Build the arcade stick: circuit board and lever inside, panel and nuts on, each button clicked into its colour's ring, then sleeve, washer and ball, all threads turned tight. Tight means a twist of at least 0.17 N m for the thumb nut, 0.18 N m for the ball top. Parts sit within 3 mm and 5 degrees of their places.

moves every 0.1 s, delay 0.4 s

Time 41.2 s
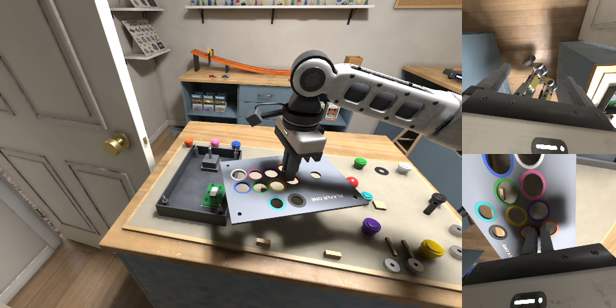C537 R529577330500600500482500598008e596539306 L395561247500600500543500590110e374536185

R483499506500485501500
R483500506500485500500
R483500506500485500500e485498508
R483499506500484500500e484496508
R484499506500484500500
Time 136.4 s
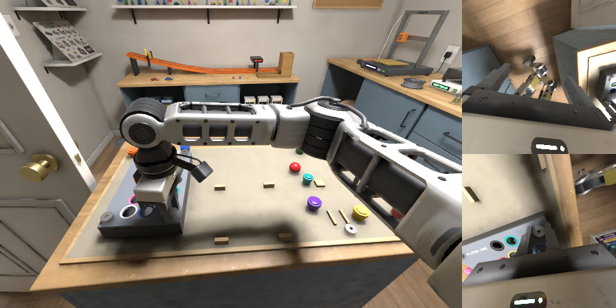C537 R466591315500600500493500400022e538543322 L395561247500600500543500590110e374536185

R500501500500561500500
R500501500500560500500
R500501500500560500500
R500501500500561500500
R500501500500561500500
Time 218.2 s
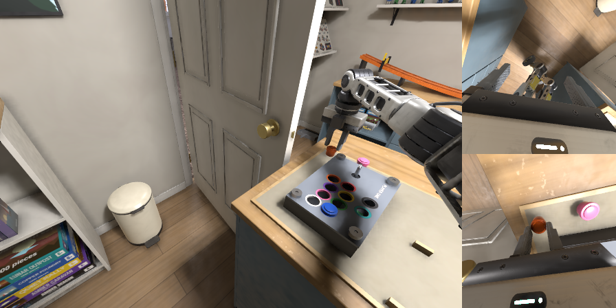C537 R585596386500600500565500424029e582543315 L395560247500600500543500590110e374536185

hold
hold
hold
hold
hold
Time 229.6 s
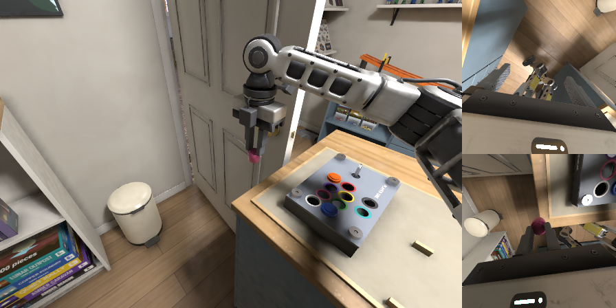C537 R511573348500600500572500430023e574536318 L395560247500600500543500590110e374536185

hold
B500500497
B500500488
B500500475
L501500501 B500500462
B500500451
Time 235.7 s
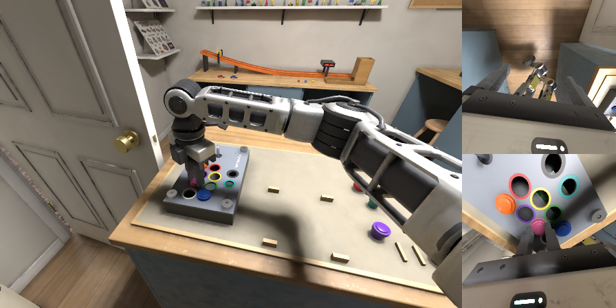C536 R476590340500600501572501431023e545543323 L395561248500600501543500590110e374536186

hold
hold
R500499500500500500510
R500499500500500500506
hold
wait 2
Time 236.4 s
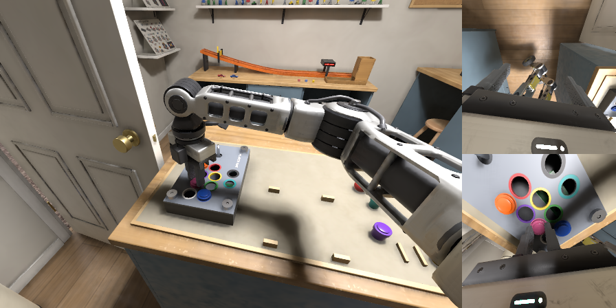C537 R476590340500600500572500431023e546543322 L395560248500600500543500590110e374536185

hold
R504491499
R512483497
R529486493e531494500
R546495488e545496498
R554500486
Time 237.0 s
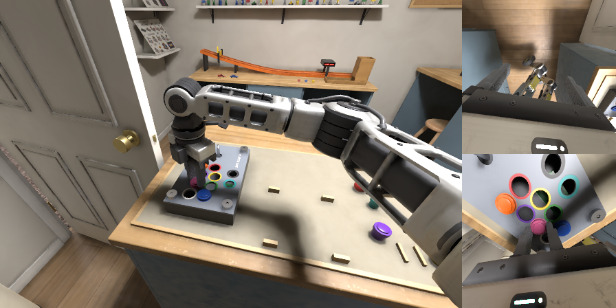C537 R476590340500600500572500431029e546543322 L395561248500600500543500590110e374536185

R555501486
R554500486
R554500485
R555501485
R555501486
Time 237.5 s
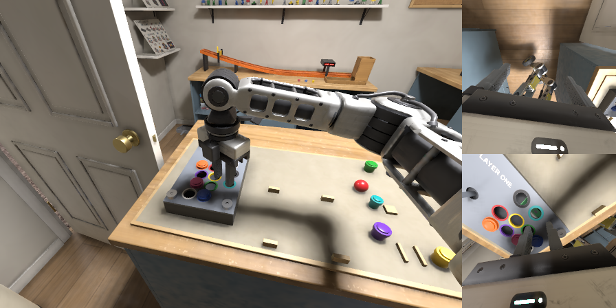C537 R494585335500600501572501431029e564541321 L395561247500600500543500590110e374536185

R555500486
R554500486
R554500486
R554500486
R554500485
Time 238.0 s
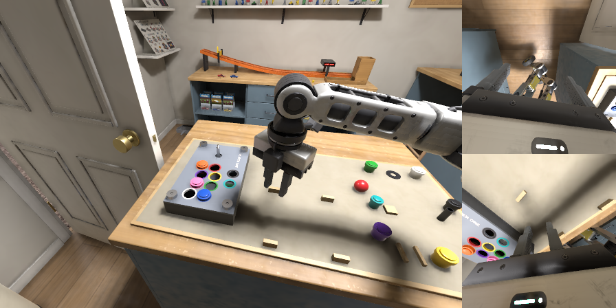C537 R526585327499600501572501431029e592541308 L395561248500600500543500590110e374536185

R554500484
R554500483
R553500483e517489442
R553500482
R553500481
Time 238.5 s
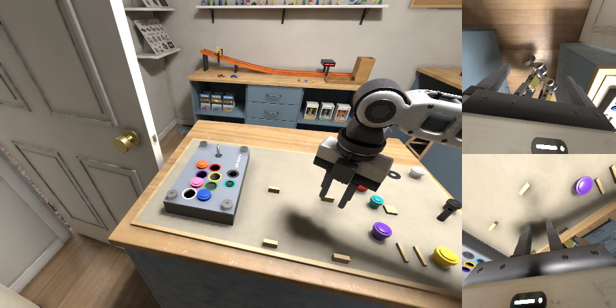C537 R556585318500600500572501431029e615537283 L395561248500600500543500590110e374536185

R553501479
R552500479
R552500479e494498454
R552500478
R551500478
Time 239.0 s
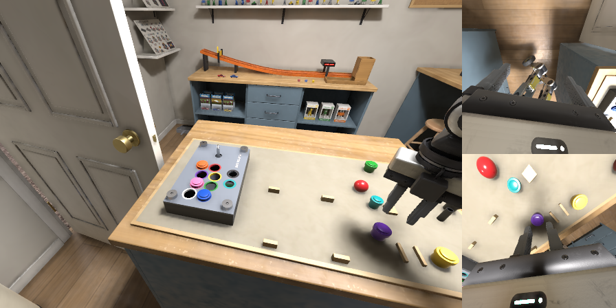C537 R585585308500600500572501431029e623530250 L395561248500600500543500590110e374536185

R550501478
R548505479
R542510482e494502484
R526514489e498507494
R510515496
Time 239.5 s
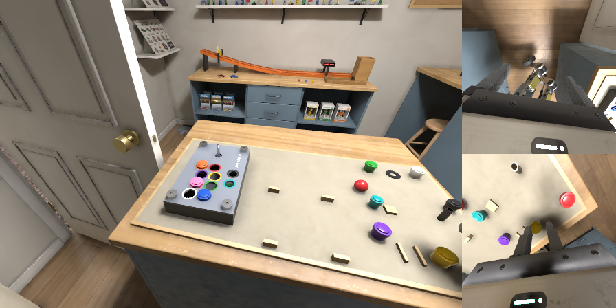C537 R610585298499600501572501431029e620528226 L395561247500600500543500590110e374536185

R502510500
R500504500
hold
R500500500
hold
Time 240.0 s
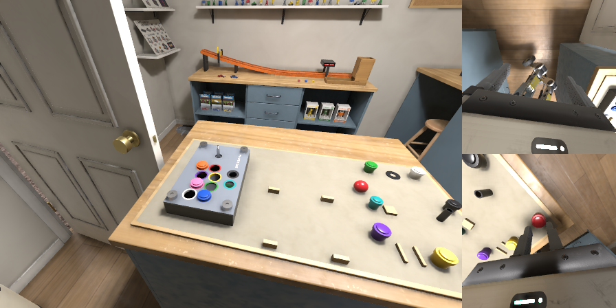C537 R627592290500600500572501431029e617530218 L395561248500600500543500590110e374536185

hold
R501507501
R502513502
R501514502
R500511500
R500506500
R500502500
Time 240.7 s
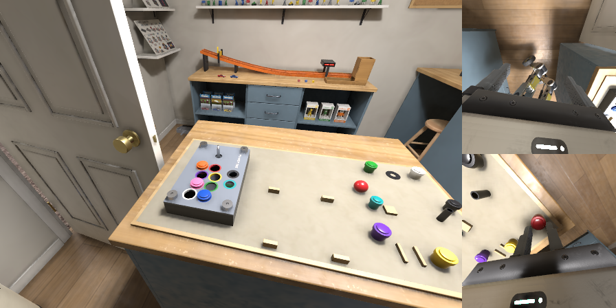C537 R628594290500600500572500431029e617530219 L395561248500600500543500590110e374536185

hold
R500502500500500500489
hold
hold
hold
hold
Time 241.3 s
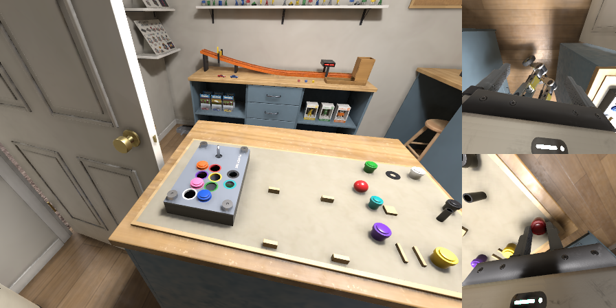C537 R628597290500600500572500431029e618531220 L395561248500600500543500590110e374536185

R500502500500500500494
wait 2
R500491500
R498479501
R491466504500501500500
R482459508499502500500e501493504
R469466514499502500500e504495511
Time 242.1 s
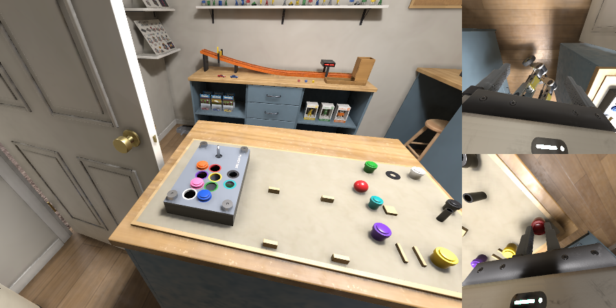C537 R628597290500600500572500431023e618530220 L395561248500600500543500590110e374536185

R459478518500503500500e506497519
R454490521500504501500e508499525
R452497522500504501500e509501531
R451500523500504500500e509503537
R451500523500504500500
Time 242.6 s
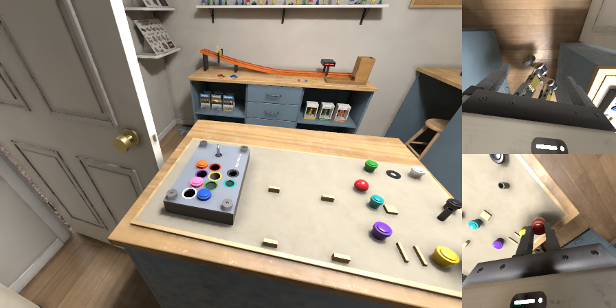C537 R618579295501600500570500429023e618527222 L395560248500600500543500590110e374536185

R452500522500505501500
R452500522500505501500
R451501522501504500500
R451501522501504500500
R452500522500504501500
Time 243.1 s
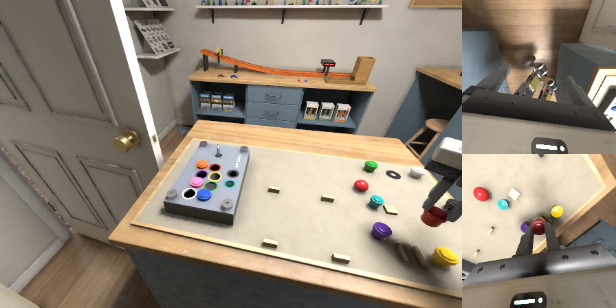C537 R592578307501600500565499424023e623527240 L395561247500600500543500590110e374536185

R452500523500505501500
R452500523500505500500
R452500522500504500500
R451500522501504500500
R451500522501504500500e463509546
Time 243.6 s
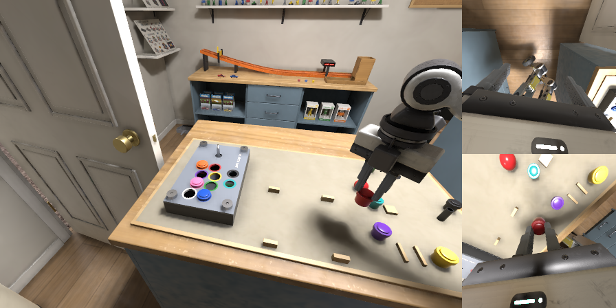C537 R566578319500600500558500419023e620533269 L395561248500600500543500590110e374536185

R451500522500504500500e461506541
R452500522500504501500e459506536
R452501522501504501500e457503532
R452500522501504500500e457496528
R451499522501504500500e454492525
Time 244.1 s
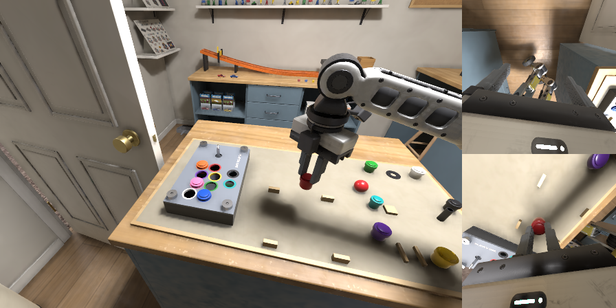C537 R539578332501600500551499414023e604541298 L395561248500600500543500590110e374536185

R451500522500504500500e453492521
R452500522500504501500e452496517
R453500522501504501500e452496513
R454500522501504501500e452496509
R458501520501503500500
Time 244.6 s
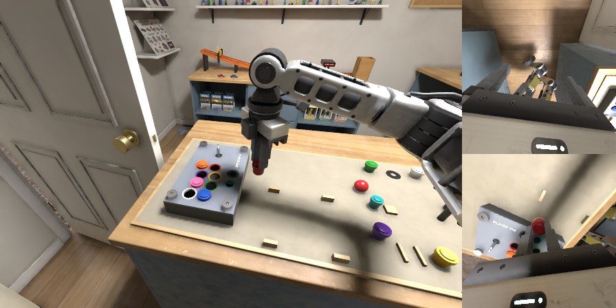C537 R513578344501600500544499410023e580540316 L395561248500600500543500590110e374536185

R472506513501502500500
R487510506
R497508503500501501500
R499504501
hold
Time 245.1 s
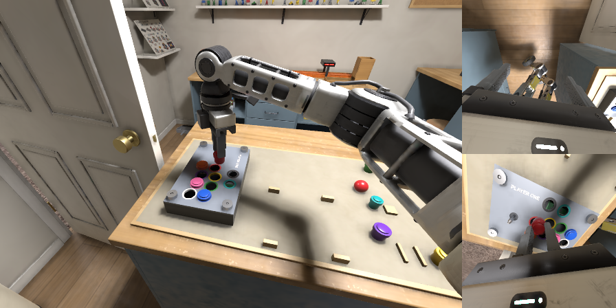C537 R489578355501600500538499408023e553538323 L395561247500600500543500590110e374536185

hold
hold
R500506500
R499513500
R499517501
R500517501
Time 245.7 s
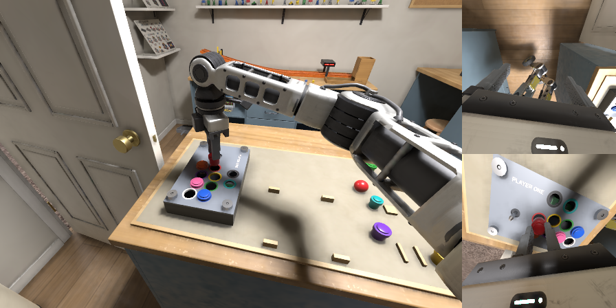C537 R487581356500600500537500407023e549539323 L395561248500600500543500590110e374536185

R500514500
R500510500
R500505500
hold
hold
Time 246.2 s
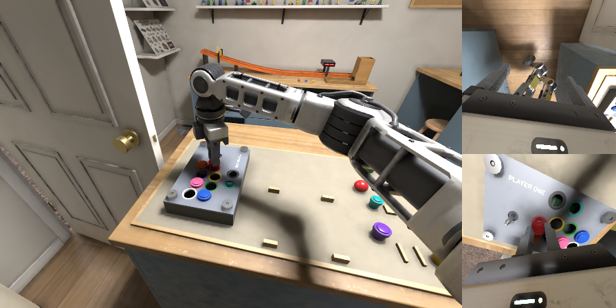C537 R486588356500600500537500407023e549542322 L395561248500600500543500590110e374536185

R500506500
R500510500
R500514500
R500517500
R500518500
hold
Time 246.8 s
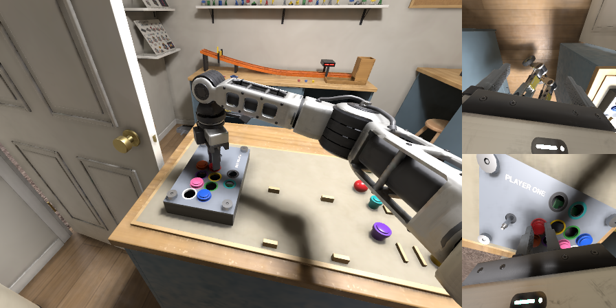C537 R486590356500600500537500407023e550544322 L395561248500600500543500590110e374536185

R499518500
R499517500
R499512500
R499507500
R499503500
R499500500
R499499500
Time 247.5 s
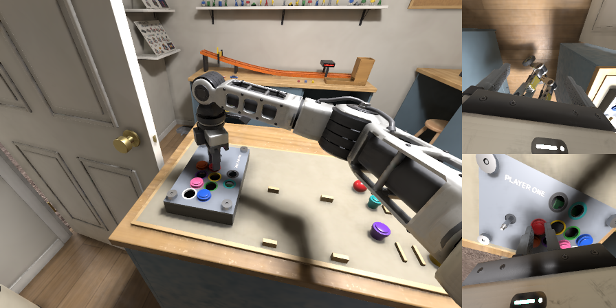C536 R486591357500600500537500407023e549544323 L395561248500600501543500590110e374536186

hold
hold
R499499500500500500510
R499499500500500500506
hold
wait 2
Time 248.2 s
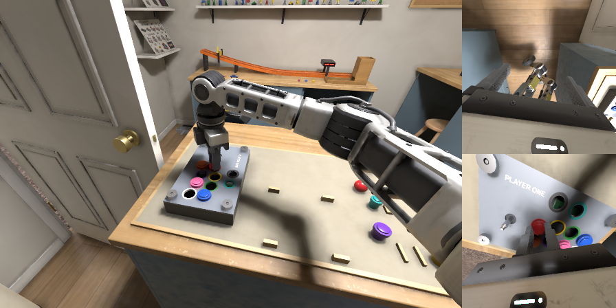C537 R487590356500600500537500407023e550544322 L395561248500600500543500590110e374536185

hold
R504491501
R512483501500499500500
R530486502e528493499
R547495504500499500500e543496496
R555500505
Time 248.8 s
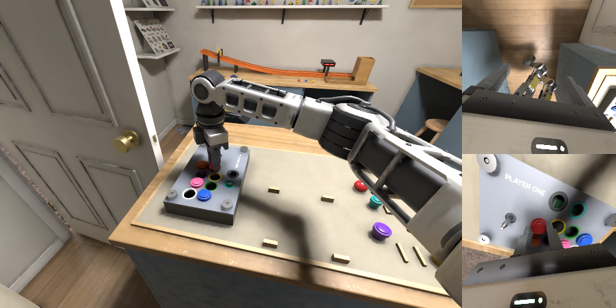C537 R486590356501600500537500407029e549544322 L395561248500600500543500590110e374536185

R555501504499499500500
R555500504499498500500
R555500504
R555501504500499500500
R555500505500499500500
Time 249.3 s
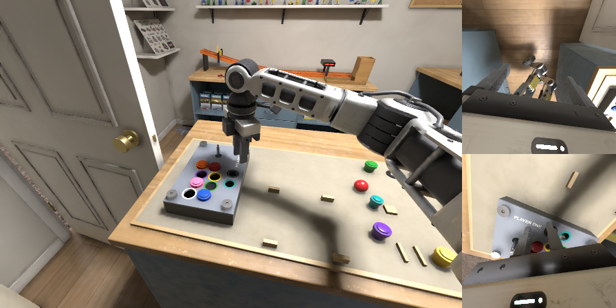C537 R504585357500600501538501408029e566541321 L395561247500600500543500590110e374536185

R555500505500498499500e533496480
R555500504e530494480
R555500504500499500500e527496480
R555500505500499500500e524498480
R555500505500499500500e521496481
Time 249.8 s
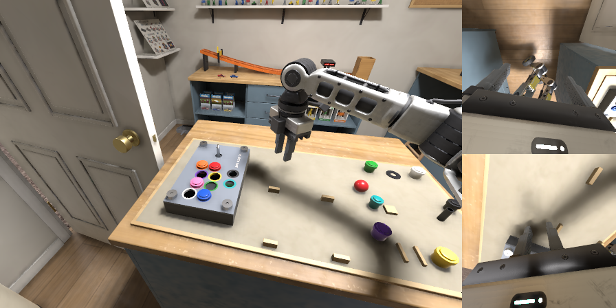C537 R538585360500600500541500409029e588542312 L395561248500600500543500590110e374536185

R555500504500499500500
R555500504500499499500
R555500505500498499500
R555500505
R555501504500499500500
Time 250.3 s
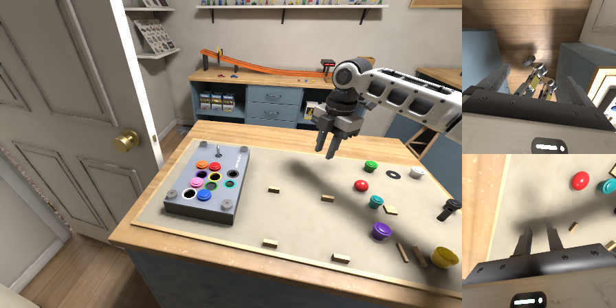C537 R568585362500600500543500410029e602540300 L395561248500600500543500590110e374536185

R551505504500499500500
R544510504
R527515502500499499500
R511516501
R503510500
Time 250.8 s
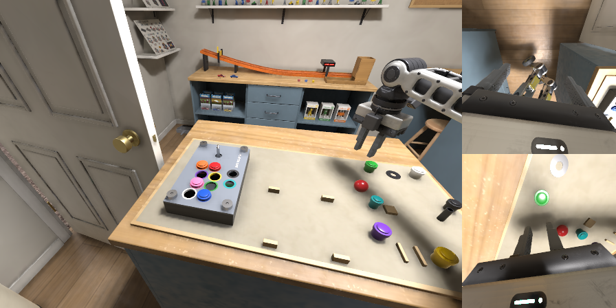C537 R598585364500600500545500411029e608539293 L395561248500600500543500590110e374536185

R500503500
R499501500
hold
hold
hold
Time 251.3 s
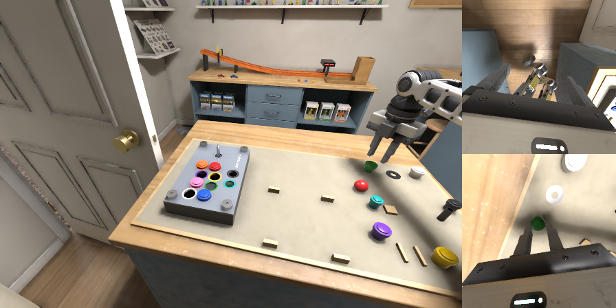C537 R608591365500600500546500411029e609540293 L395561248500600500543500590110e374536185

R498506501
R497512502
R498514502
R499512501
R500507500
hold
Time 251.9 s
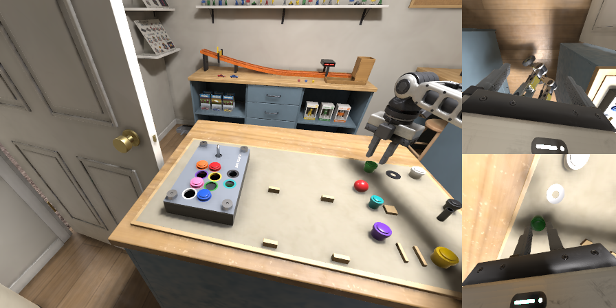C537 R607593365500600500546500411029e608540293 L395561248500600500543500590110e374536185

R500502500500500500489
hold
R500502500
hold
R500502500500500500494
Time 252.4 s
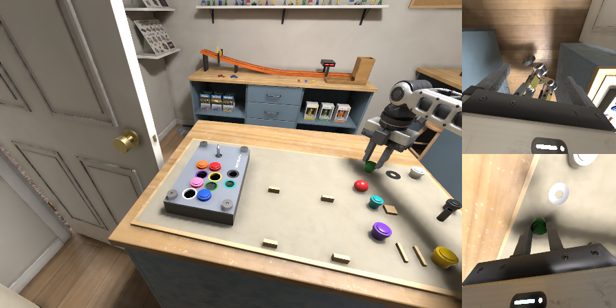C537 R607597366500600500546500411027e608541293 L395561248500600500543500590110e374536185

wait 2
R499491500
R497478500
R490464498
R480458495e501489500
R466466492e502490499
R454479489499499500500
R449491488
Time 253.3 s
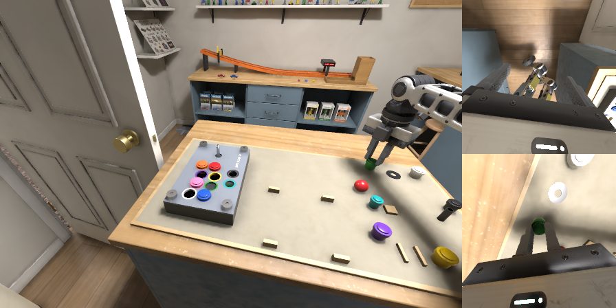C537 R606593365500600500546500411023e608540293 L395561247500600500543500590110e374536185

R447498488500499501500
R446501488
R447500488
R447500487
R447500487499499501500
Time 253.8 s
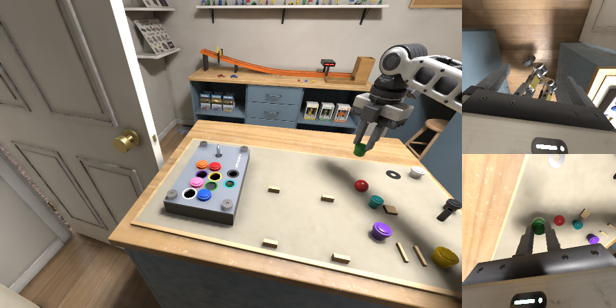C537 R587578361501600500547500412023e608537294 L395561248500600500543500590110e374536185

R447500488e483499518
R447500488500499500500
R446500488
R446500488500499500500
R447500488
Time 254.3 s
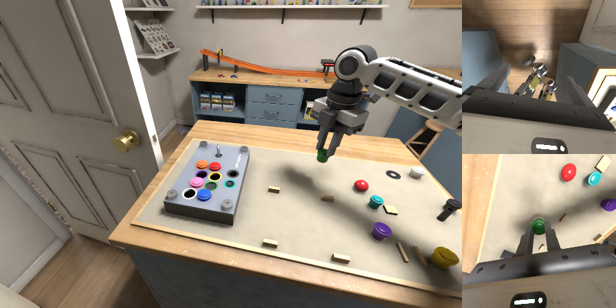C537 R558578354500600500548500412023e603539300 L395561248500600500543500590110e374536185

R447500488500499501500
R447500488
R447500488
R447500488500499500500
R447500487e457496513
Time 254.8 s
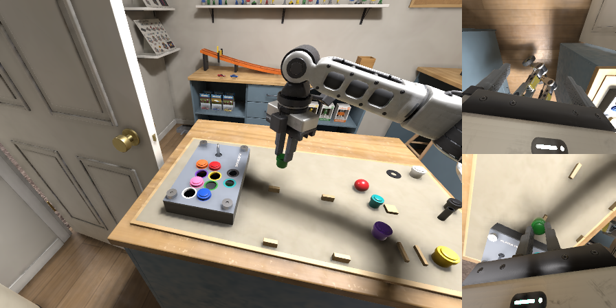C537 R529577348501600500549500413023e588538311 L395560248500600500543500590110e374535185

R449500488
R454501489
R469506493
R485510497
R495508499500499501500
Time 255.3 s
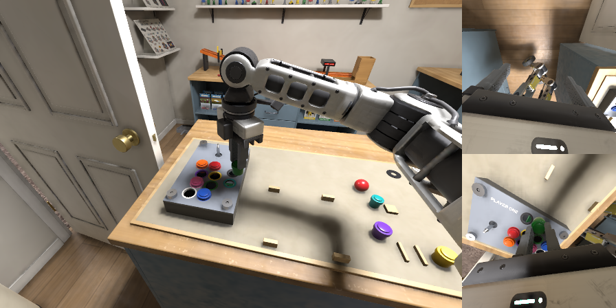C537 R499577341501600500551499414023e566539321 L395560248500600500543500590110e374535185

hold
R500500500
hold
hold
R500506500
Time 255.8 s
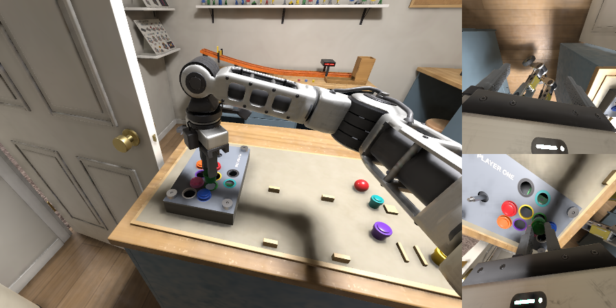C537 R485581338500600500551500414023e554540322 L395560247500600500543500590110e374535185

R500513499
R501517499
R501517500
R500514500
R500511500
hold
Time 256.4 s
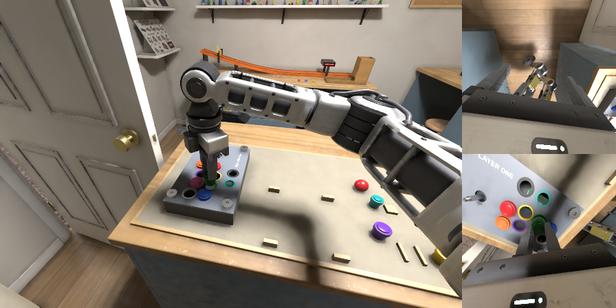C537 R485582338500600500551500414023e554541322 L395560248500600500543500590110e374536185

R500501500
hold
hold
R500506500
R500510500
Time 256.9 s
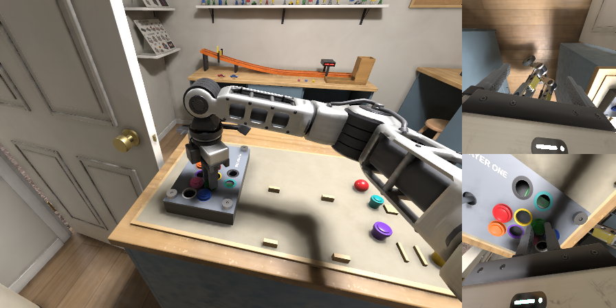C537 R485590338500600500551500414023e555545322 L395560248500600500543500590110e374535185

R500514500
R500517500
R500517500
R500518500
hold
R500517500
R500512500
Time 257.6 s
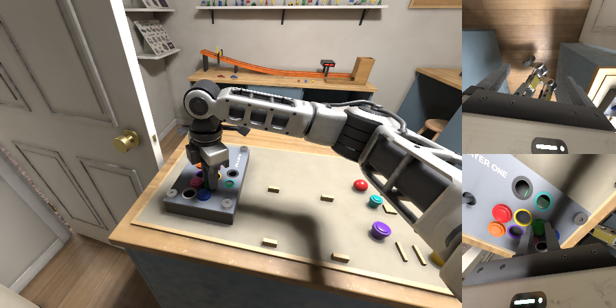C536 R485590338500600500551501414023e555545323 L395560248500600501543500590110e374536186

R500507500
R500503500
R500500500
R500499500
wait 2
R500499500500500500510
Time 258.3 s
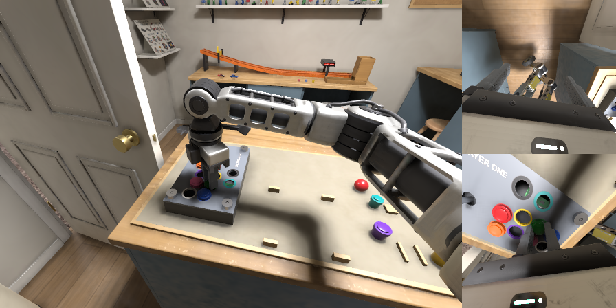C537 R485590338500600500551500414023e555545322 L395560248500600500543500590110e374535185

R500499500500500500506
hold
hold
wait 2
R504491499e505493500
R511483497500499500500e511489500
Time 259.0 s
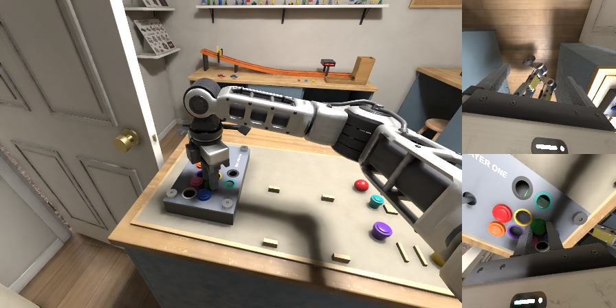C537 R485590338500600500551500414029e555545322 L395560248500600500543500590110e374535185

R529486492500496500500
R545496487500493500500
R554500485500492500500
R555500484500491499500
R554500484499491499500
R554500485499492500500
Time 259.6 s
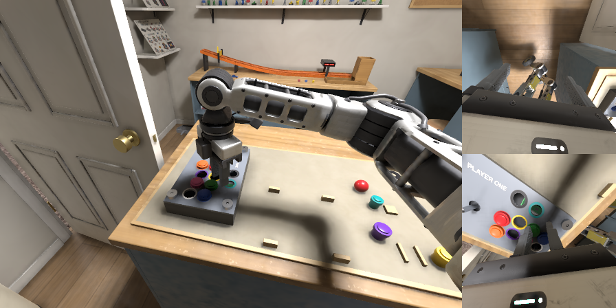C537 R494585335500600500555500416029e561542321 L395561247500600500543500590110e375536185

R555501485499492500500
R555500484500492499500
R554500485500492499500
R553500485499492500500
R554501485499492500500
